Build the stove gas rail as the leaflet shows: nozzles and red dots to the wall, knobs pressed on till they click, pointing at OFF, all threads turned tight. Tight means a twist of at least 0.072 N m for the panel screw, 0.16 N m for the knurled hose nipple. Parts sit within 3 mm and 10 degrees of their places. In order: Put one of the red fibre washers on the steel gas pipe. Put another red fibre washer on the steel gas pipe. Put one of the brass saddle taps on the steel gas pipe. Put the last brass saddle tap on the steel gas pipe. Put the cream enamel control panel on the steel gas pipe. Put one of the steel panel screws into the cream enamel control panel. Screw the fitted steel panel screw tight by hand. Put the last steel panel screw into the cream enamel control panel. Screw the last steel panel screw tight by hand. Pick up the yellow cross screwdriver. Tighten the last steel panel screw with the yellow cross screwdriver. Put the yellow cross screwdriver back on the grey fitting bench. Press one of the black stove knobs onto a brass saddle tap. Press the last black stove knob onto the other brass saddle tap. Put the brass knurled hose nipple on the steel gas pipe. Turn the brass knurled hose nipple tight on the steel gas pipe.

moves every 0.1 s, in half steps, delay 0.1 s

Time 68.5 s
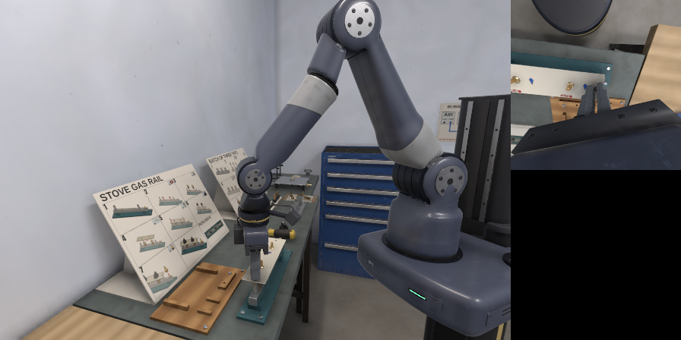C512 R498588381501600500499500400008e544459387

R498500501501604502500
R499500503500604500500
R499500503498604501500
R499500503498602501500
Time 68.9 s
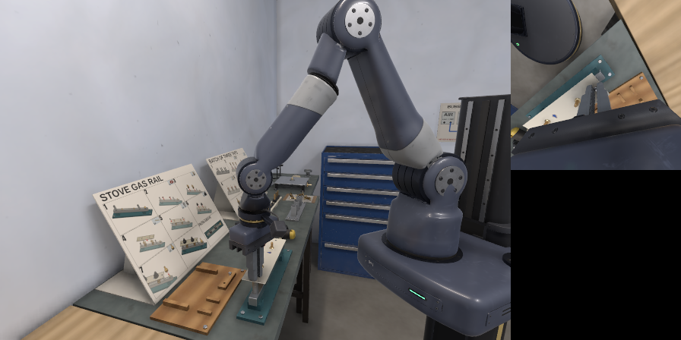C512 R498588381500600500429500430008e544459387

R499500503500604500500
R499500503500604500500
R499500503501604502500
R499500503501602502500
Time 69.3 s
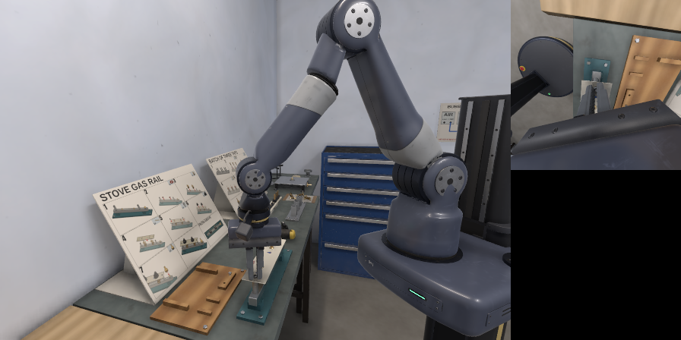C512 R498588381501600500400501501008e544459388

R499500503500604500500
R499500503500604500500
R499500503500602500500
R501500502500596500500
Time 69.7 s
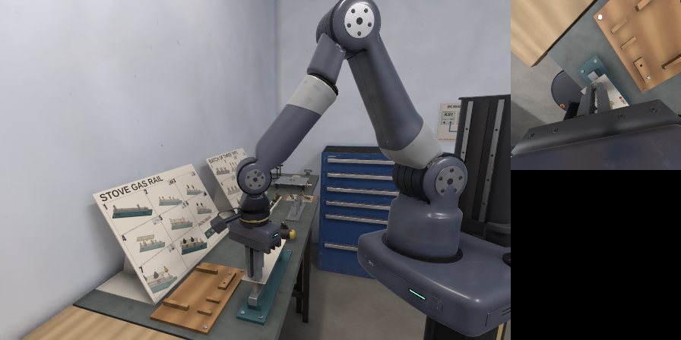C512 R498588381500600500430500571008e544459388

R501500502501562502500
hold
hold
R501500502500500500500
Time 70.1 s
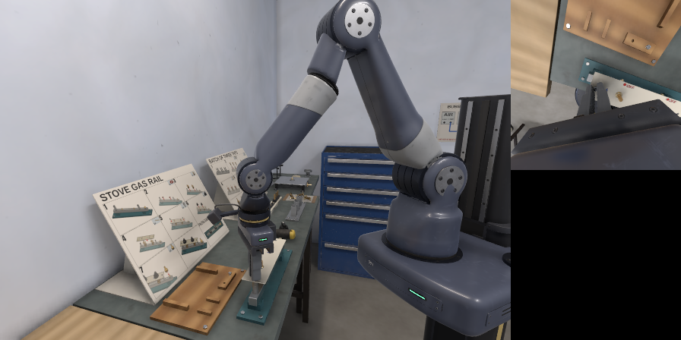C512 R497588381500600500469500595008e544459387

R501500502500500500510
R501500502500500500507
hold
hold
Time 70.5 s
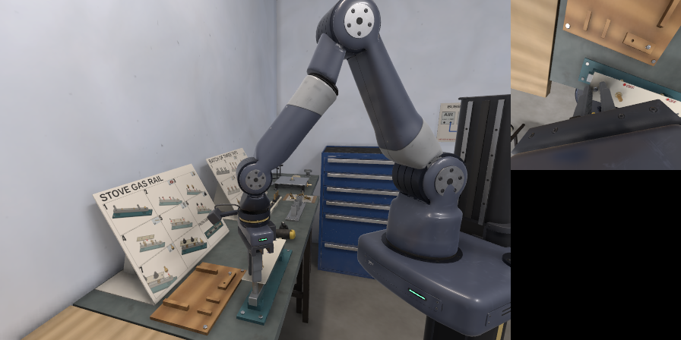C512 R497589381500600500469500595015e544459388

R500498500500492500500
R500498500500454500500
R501500502500412500500
R503500501500394500500
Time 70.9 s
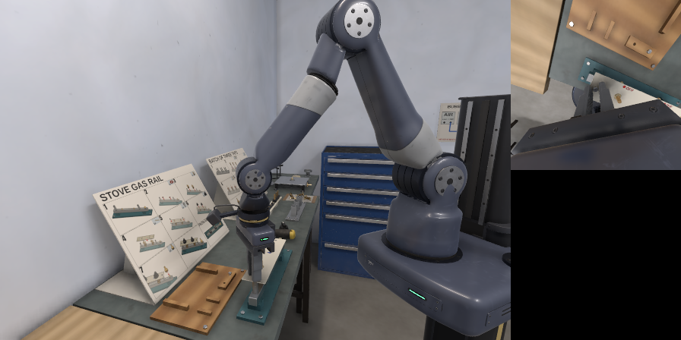C512 R497588381500600500455500589015e544459388

R503500501500388500500
R500498500500392500500
R500498500500390500500
R503500501501390502500
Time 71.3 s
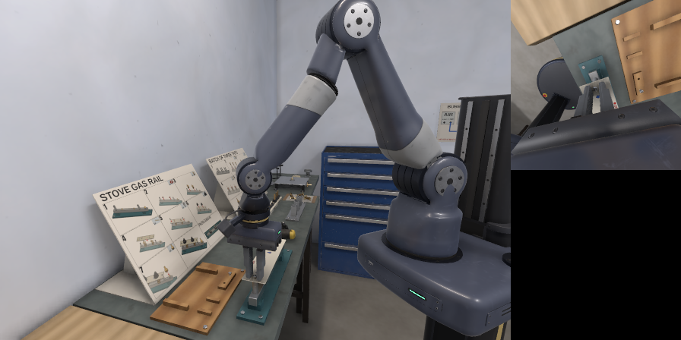C512 R497589381500600500404500528015e544459388

R503500501501388502500
R500498500500388500500
R500498500500390500500
R501500502500388500500
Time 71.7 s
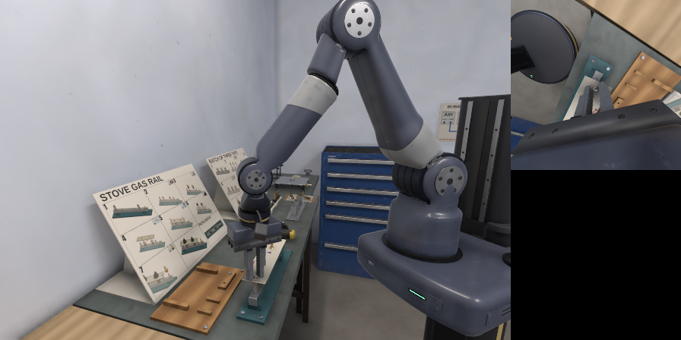C512 R497588381500600500415500448015e544459388

R501500502502390499500
R500500500503390501500
R502498499501390502500
R503498501500392500500
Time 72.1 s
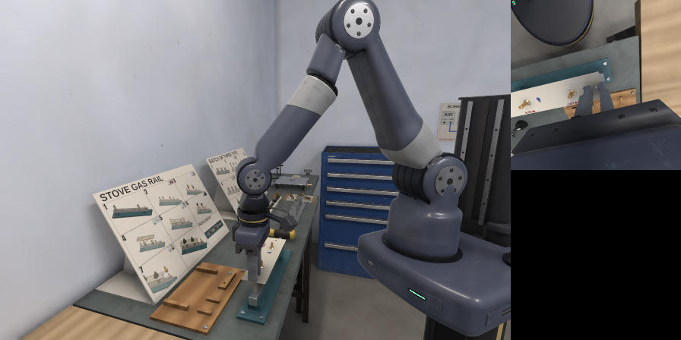C512 R497589381500600500483500401015e544459387

R501500502500390500500
R501500502500388500500
R501498502502390499500
R500498500503390501500
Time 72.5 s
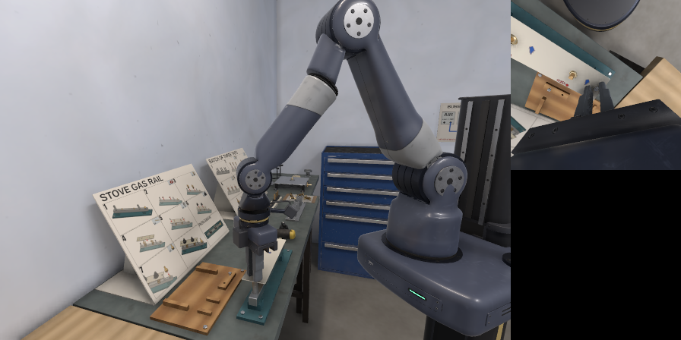C512 R497589381500600499561499421015e544459388

R502500499501388502500
R503500501500388500500
R501498502500390500500
R500498500500390500500
